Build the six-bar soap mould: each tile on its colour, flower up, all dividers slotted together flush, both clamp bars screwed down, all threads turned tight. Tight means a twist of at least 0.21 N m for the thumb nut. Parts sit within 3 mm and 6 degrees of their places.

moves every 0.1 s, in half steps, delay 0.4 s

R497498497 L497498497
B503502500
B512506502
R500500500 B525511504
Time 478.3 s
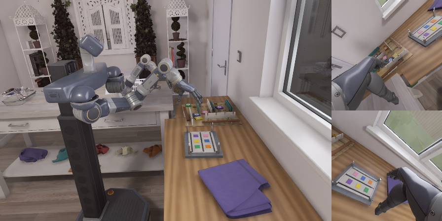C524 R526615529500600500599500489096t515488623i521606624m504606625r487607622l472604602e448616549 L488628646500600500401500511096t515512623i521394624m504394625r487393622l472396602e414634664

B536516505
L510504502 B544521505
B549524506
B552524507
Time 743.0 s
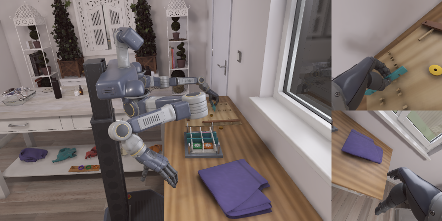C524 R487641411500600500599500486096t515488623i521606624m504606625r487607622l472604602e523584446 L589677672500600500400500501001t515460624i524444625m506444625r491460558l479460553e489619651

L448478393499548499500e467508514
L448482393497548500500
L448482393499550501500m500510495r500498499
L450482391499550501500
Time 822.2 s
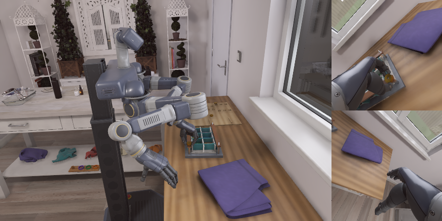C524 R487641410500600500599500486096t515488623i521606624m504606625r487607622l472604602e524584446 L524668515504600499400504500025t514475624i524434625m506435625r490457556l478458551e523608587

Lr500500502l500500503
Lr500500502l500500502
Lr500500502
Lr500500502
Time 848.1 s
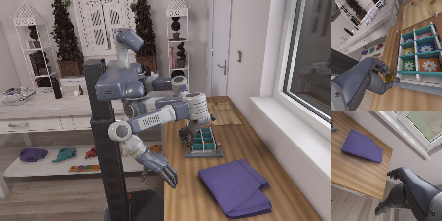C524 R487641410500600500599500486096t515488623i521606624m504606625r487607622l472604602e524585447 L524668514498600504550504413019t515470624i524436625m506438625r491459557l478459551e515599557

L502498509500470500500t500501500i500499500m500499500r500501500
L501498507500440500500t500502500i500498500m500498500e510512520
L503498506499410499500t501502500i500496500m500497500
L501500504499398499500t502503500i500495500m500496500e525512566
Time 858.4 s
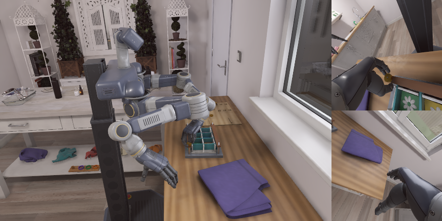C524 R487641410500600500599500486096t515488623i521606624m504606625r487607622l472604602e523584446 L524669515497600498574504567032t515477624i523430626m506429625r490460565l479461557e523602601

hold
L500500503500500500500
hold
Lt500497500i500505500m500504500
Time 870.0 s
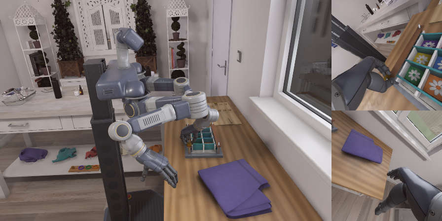C524 R487641411500600500599500486096t515488623i521606624m504606625r487607622l472604602e523584447 L525669515497600504581505441011t527464623i523439624m506437625r490459557l478458551e518602563

L497498500500500500500
hold
hold
hold
L499498501500500500500
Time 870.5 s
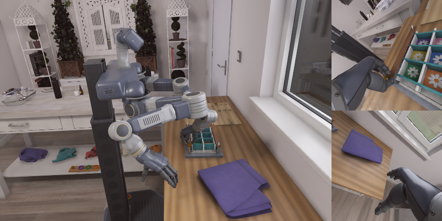C524 R487641411500600500599500486096t515488623i521606624m504606625r487607622l472604602e523584447 L525669515497600504576505435011t528463622i523438625m506436625r490458556l478458551e517602560

hold
L497500500
hold
L497498503500500500500
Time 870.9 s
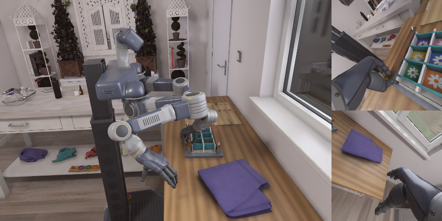C524 R487641410500600500599500486096t515488623i521606624m504606625r487607622l472604602e523584447 L525669515497600505576506435010t527463623i523439624m505437625r490457556l478458550e517602560

hold
Lt492491497i500503500m500509497
Li500502500
hold
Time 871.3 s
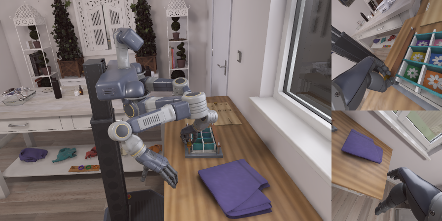C524 R487641410500600500599500486096t515488623i521606624m504606625r487607622l472604602e523584447 L525669516496600505576506435010t526463623i523441624m505436626r490457556l478458550e517602560

Lm500510496
L492498491493492498500t494494498i500499500m500507497r500500501l500500501
L489498485492480497500t493504500i501491501m500499498r500502503l501501503
L488498484494472500500t492515502i501485502m500492500r500502505l501502507
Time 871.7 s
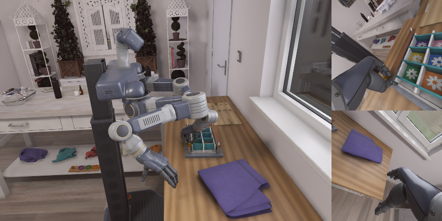C524 R487641411500600500599500486096t515488623i521606624m504606625r487607622l472604602e523584447 L525669517496600506576507435008t523463623i523444624m506436626r490457556l478458550e517602560

L488498484496470501500t491518502i501484502m500491500r500502508l500502505
L491498490497476500500t491516501i500489501m500491500l500501503
L496498501500482500500t497508500i500495500m500496500l500500502
L500496506500488500500t500502500r500500502
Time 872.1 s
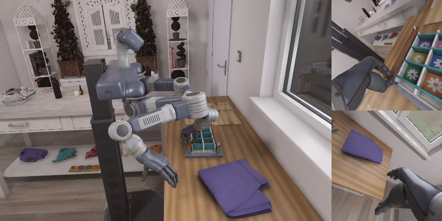C524 R487641411500600500599500486096t515488623i521606624m504606625r487607622l472604602e523584447 L525669516497600504581504442013t524464623i523439624m506434625r490459558l479459552e518602562

L501494504t501499500l500500502
L499486501t501498500
L496480501
L496476501l501500501e500482503
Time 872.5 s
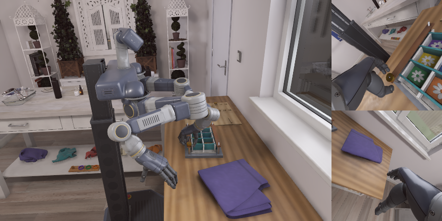C524 R487641410500600500599500486096t515488623i521606624m504606625r487607622l472604602e523584447 L524668514496600502590504457042t514483625i524426625m506425625r490460565l478460558e519603565

L497474503
L500474503
L497480503
L497486503
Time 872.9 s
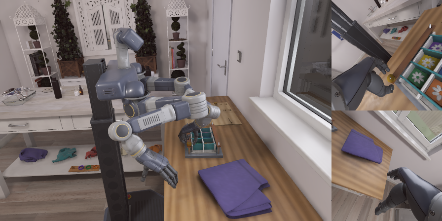C524 R487641410500600500599500486096t515488623i521606624m504606625r487607622l472604602e523584447 L524665514496600502590504457040t515481625i524425625m506425626r490460566l478460559e519602565

L499490501
hold
hold
hold
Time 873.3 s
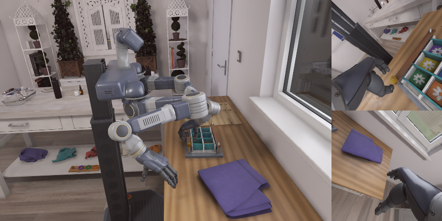C524 R487641410500600500599500486096t515488623i521606624m504606625r487607622l472604602e523584447 L524660514496600502590504457040t515481625i524425625m506425626r490460566l479460559e519598566

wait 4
L501494513500492500500
L506490524499482499500
L514492539499474499500
L519498553500466500500e515496570
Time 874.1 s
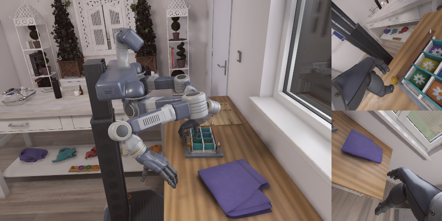C524 R487641410500600500599500486096t515488623i521606624m504606625r487607622l472604602e523584447 L524660514496600502590504457040t515481625i524425625m506425626r490460566l479460559e519598566

L522504563499460501500e514500584
L526506571500456500500e508504595
L528508572500454500500e501506596
L528510572500452500500e496506593
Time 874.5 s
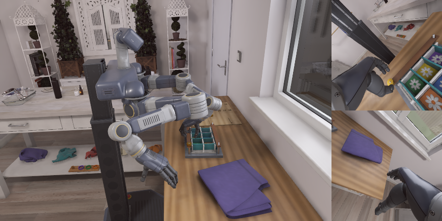C524 R487641410500600500599500486096t515488623i521606624m504606625r487607622l472604602e523584447 L527659520497600501596503471040t515481625i524425625m506425626r490460566l479460559e522598574

L526510571500452500500e491504592
L526508571500454500500e485504587
L528508572500454500500e481504583
L528510572500454500500e475502580
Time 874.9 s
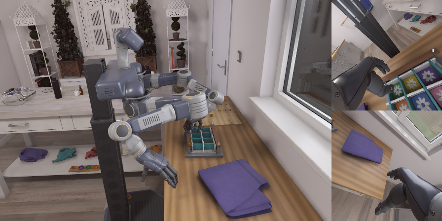C524 R487641410500600500599500486096t515488623i521606624m504606625r487607622l472604602e523584447 L533660535497600500600503505040t515481625i524425625m506425626r490460566l479460559e524598594

L528510572500454500500e471502575
L528510572501454499500
L528508572501454499500
L528508572499454499500
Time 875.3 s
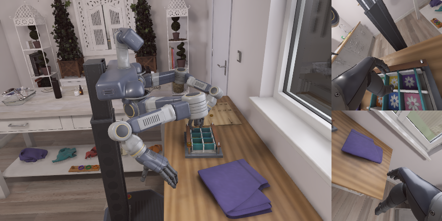C524 R487641410500600500599500486096t515488623i521606624m504606625r487607622l472604602e523584446 L540663552497600498589503545040t515481625i524425625m506425626r490460566l479460559e519599618

L526510571499454499500e460502558
L526510571500454500500e465496548
L528510572501454499500
L528510572501454499500
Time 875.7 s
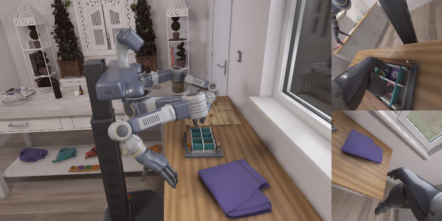C524 R487641410500600500599500486096t515488623i521606624m504606625r487607622l472604602e523584446 L547665568498600498568503574040t515481625i524425625m506425626r490460566l479460559e511601633

L526508571500454500500
L526510571500452500500e463504534
L529510571501452499500e469498528
L529510571501454499500e471498524
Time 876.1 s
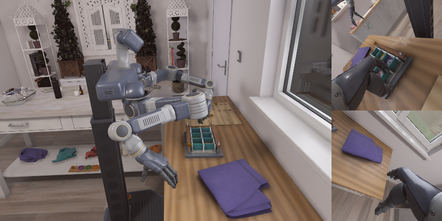C524 R487641410500600500599500486096t515488623i521606624m504606625r487607622l472604602e523584447 L554668584499600498537502593040t515481625i524425625m506425626r490460566l479460559e502601644

L526508571500454500500
L526508571500454500500
L528510569500454500500
L528508569501454499500e478500515
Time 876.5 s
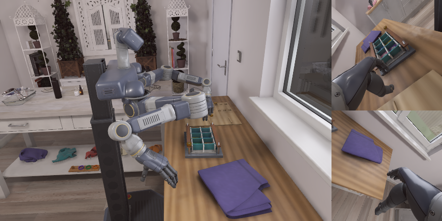C524 R487641411500600500599500486096t515488623i521606624m504606625r487607622l472604602e523584446 L560670600500600498502502600040t515481625i524425625m506425626r490460566l479460559e494601651

L528510569503454500500e483494510
L528510569501452501500e488500508
L528510569500452500500e485504508
L528510569501454499500e491500505
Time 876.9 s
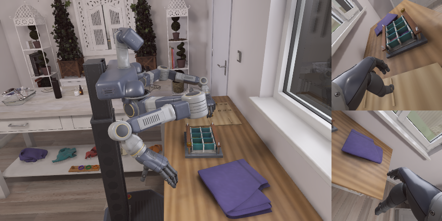C524 R487641411500600500599500486096t515488623i521606624m504606625r487607622l472604602e523584446 L566672613500600498471502596040t515481625i524425625m506425626r490460566l479460559e489603654

L524512562501460499500
L520514555500464500500
L515514540500472500500
L511512527503480500500
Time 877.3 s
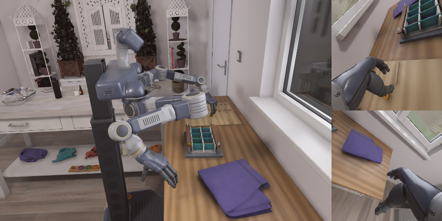C524 R487641411500600500599500486096t515488623i521606624m504606625r487607622l472604602e523584446 L574675631500600499435501576040t515481625i524425625m506425626r490460566l479460559e485602657

L505510514503490500500
L501506504
L499502501
hold
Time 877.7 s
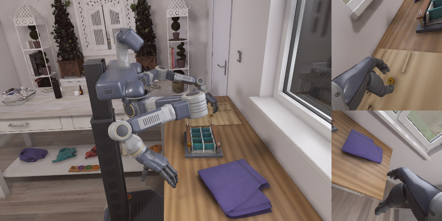C524 R487641411500600500599500486096t515488623i521606624m504606625r487607622l472604602e523584446 L577678640500600499421501561040t515481625i524425625m506425626r490460566l479460559e485603657

hold
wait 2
L499498496
hold
hold
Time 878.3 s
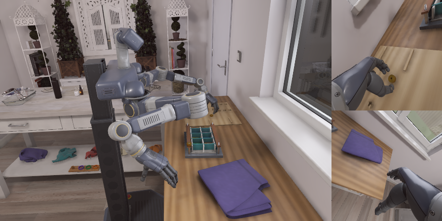C524 R487641411500600500599500486096t515488623i521606624m504606625r487607622l472604602e523584446 L578679641500600500419500559040t515481625i524425625m506425626r490460566l479460559e485604657

L497500500
hold
hold
hold
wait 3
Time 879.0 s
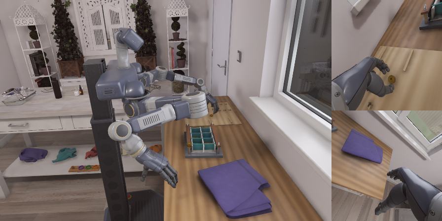C524 R487641411500600500599500486096t515488623i521606624m504606625r487607622l472604602e523584446 L578679640500600500419500559040t515481625i524425625m506425626r490460566l479460559e485604657

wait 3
Le497526500
Le492546500
Le487548498
Le492550494
L499498499e493552490
Le495552486
Le499546484
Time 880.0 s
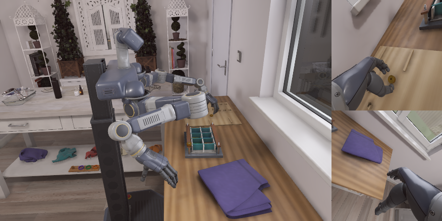C524 R487641411500600500599500486096t515488623i521606624m504606625r487607622l472604602e523584446 L578679641500600500419500559040t515481625i524425625m506425626r490460566l479460559e484609657

Le504546480
Le504546478
Le505544476
Le505534479
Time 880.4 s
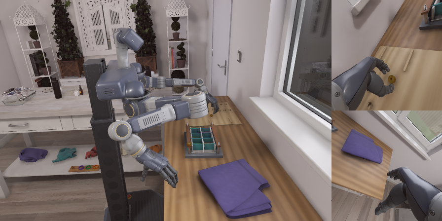C524 R487641411500600500599500486096t515488623i521606624m504606625r487607622l472604602e523584446 L578679640500600500419500559040t515481625i524425625m506425626r490460566l479460559e482620655

hold
hold
L497500500
L500506500
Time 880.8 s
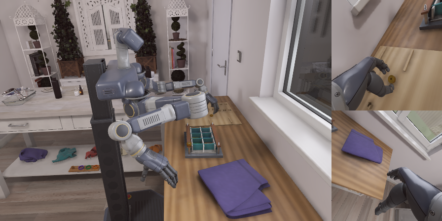C524 R487641411500600500599500486096t515488623i521606624m504606625r487607622l472604602e523584446 L578679641500600500419500559040t515481625i524425625m506425626r490460566l479460559e482630651

L503512500
L503518500
L500522500
L499520501
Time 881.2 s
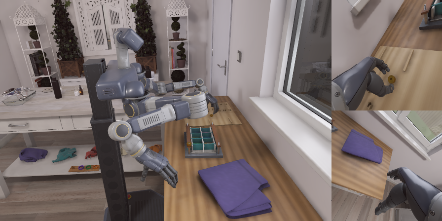C524 R487641411500600500599500486096t515488623i521606624m504606625r487607622l472604602e523584447 L578680640500600500419500559040t515481625i524425625m506425626r490460566l479460559e483632649

L499516501
L499510499
L499504499
hold
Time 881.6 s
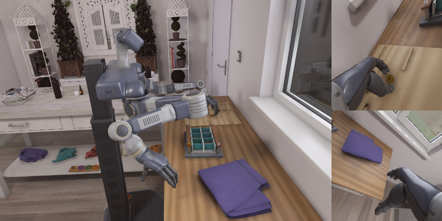C524 R487641411500600500599500486096t515488623i521606624m504606625r487607622l472604602e523584447 L579684640500600500419500559040t515481625i524425625m506425626r490460566l479460559e483634648

L497500500
hold
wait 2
Lm500501500
hold
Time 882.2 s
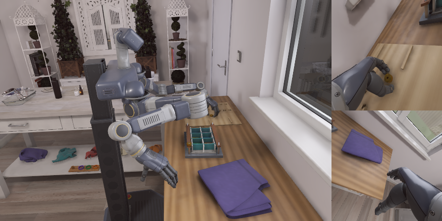C524 R487641411500600500599500486096t515488623i521606624m504606625r487607622l472604602e523584446 L579686640500600500419500559040t515481624i524425625m506425626r490460566l479460559e484635647

hold
Lt500495500i500505500m500506500
hold
Lt500495500i500505500
Lt500495500i500505500m500506500
Lt500495500i500505500m500505500
Lt500494500i500505500m500506500
Lt500493500i500505500m500506500
Lt500493499i500505500m500506499
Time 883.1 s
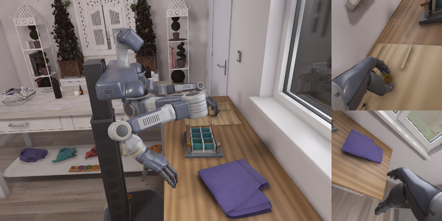C524 R487641411500600500599500486096t515488623i521606624m504606625r487607622l472604602e523584447 L579686641500600500419500559031t515477625i524431625m506431626r490460566l479460559e484635647

Lt500496499i500505500m500501499
Lt500493499i500501500m500502499
Lt501489498i499502499m500504499r500500499l500500499
Lt501484496i499504498m500506498r500500497l500500497
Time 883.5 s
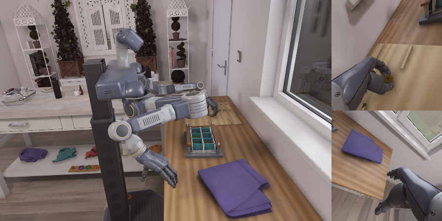C524 R487641411500600500599500486096t515488623i521606624m504606625r487607622l472604602e523584447 L579686641500600500419500559022t515475625i524437626m506438626r490460566l479460559e484635647

Lt501483496i499506498m500507498
Lm500507497r500500497
Lt501485496r500500497l500500498
Ll501499498
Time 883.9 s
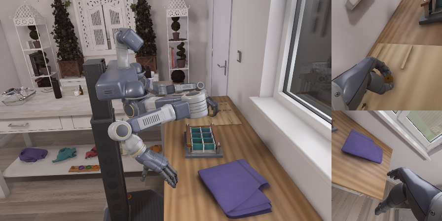C524 R487641411500600500599500486096t515488623i521606624m504606625r487607622l472604602e523584447 L579686641500600500419500559021t515474625i524438626m506438626r490460565l479460559e484635647

Lr500500497l501499498
L500496500r500500497l500499498
L500492500
L499478499r499499498l500500498
L496462496
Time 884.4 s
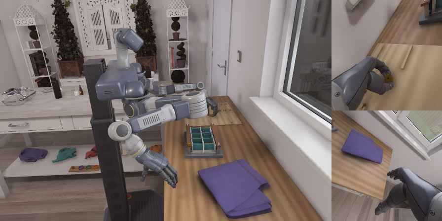C524 R487641411500600500599500486096t515488623i521606624m504606625r487607622l472604602e523584447 L579686641500600500419500559020t515473625i524438625m507438626r491460560l479460555e484635647

L494444478501492499500l500499498
L494428452500482500500r500499499
L489430423500474500500e484490515
L486448399500468500500e488494508
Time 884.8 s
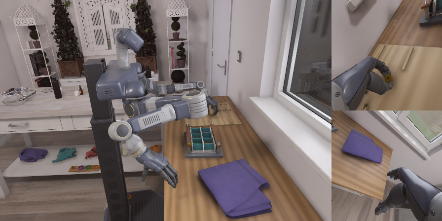C524 R487641411500600500599500486096t515488623i521606624m504606625r487607622l472604602e523584447 L579683640500600500419500559020t515473625i524438625m507438626r490460558l479459553e484634648

L487466385500464500500r500499499e503502497
L486478378497462500500e520504487
L485482376497464500500
L485480379499464501500
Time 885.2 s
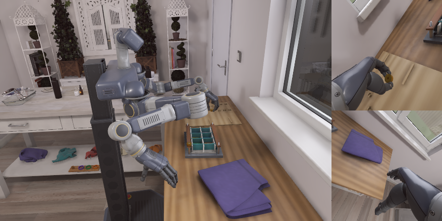C524 R487641411500600500599500486096t515488623i521606624m504606625r487607622l472604602e523584446 L577668624500600501410500543020t515473625i524438625m507438626r490459557l478458551e480632651

L487480379499462501500
L487482379500462500500e573490447
L486482380500464500500e580486433
L486480380499464499500e580484416
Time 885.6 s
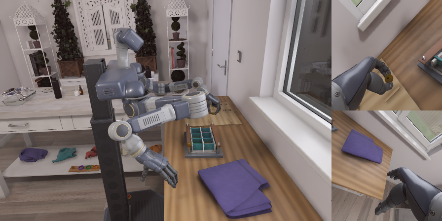C524 R487641411500600500599500486096t515488623i521606624m504606625r487607622l472604602e523584447 L574664601500600500402500521020t515473625i524438625m507438626r490458556l478458551e484633649

L486480380499464499500e580482400
L486482380500464500500e573478387
L485482379499464501500e564476374
L485480379499464501500e552472367
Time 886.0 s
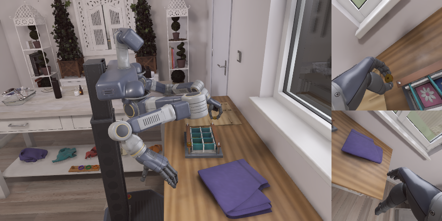C524 R487641411500600500599500486096t515488623i521606624m504606625r487607622l472604602e523584447 L572660574500600500400500493020t515473625i524438625m507438626r490458556l478458551e499631637

L485482379500464500500e536472359
L485484379499464499500e521468354
L483496386499466499500e504472361
L485512400499470499500e489480375
